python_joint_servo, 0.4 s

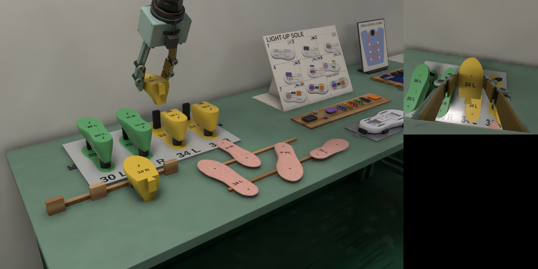R joints 56 44 75 -22 40 47, 543 -917 200, 1 -45 -89, -100 -1 -1, 75. Torso joints 27. Camera 1027 97 570, -49 -75 -45, -83 55 0
arm.servo_j([0.983, 0.770, 1.307, -0.384, 0.697, 0.825])
arm.gripper.move(0.075)
torso.move(0.027)

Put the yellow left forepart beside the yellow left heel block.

arm.servo_j([1.009, 0.794, 1.371, -0.449, 0.602, 0.886])
arm.gripper.move(0.066)
